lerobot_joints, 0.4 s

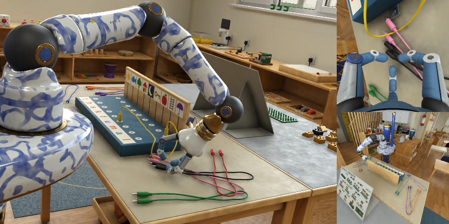R joints -2 73 -47 91 63 86 -6, 428 -112 761, -25 55 -80, 32 -73 -60, 27, tips 0 -21 133, 19 11 133, -19 11 133. Torso joints 527. Base. Camera -364 -764 1244, 73 62 -30, 67 -73 12
{"j1.pos": -1.9, "j2.pos": 72.7, "j3.pos": -47.2, "j4.pos": 91.4, "j5.pos": 62.8, "j6.pos": 85.7, "j7.pos": -6.3, "grip.pos": 19, "thumb_x.pos": 0.0, "thumb_y.pos": -21.1, "thumb_z.pos": 132.7, "index_x.pos": 18.6, "index_y.pos": 11.1, "index_z.pos": 132.9, "middle_x.pos": -18.6, "middle_y.pos": 10.5, "middle_z.pos": 132.7, "t1.pos": 527.3, "forward.pos": 0.0, "left.pos": 0.0, "turn_left.pos": 0.0}

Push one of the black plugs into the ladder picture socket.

{"j1.pos": 0.7, "j2.pos": 71.0, "j3.pos": -49.2, "j4.pos": 89.6, "j5.pos": 59.9, "j6.pos": 88.7, "j7.pos": -6.7, "grip.pos": 19, "thumb_x.pos": 0.0, "thumb_y.pos": -20.9, "thumb_z.pos": 133.3, "index_x.pos": 18.4, "index_y.pos": 11.0, "index_z.pos": 133.0, "middle_x.pos": -18.8, "middle_y.pos": 10.5, "middle_z.pos": 132.7, "t1.pos": 526.7, "forward.pos": 0.1, "left.pos": -0.3, "turn_left.pos": 0.0}
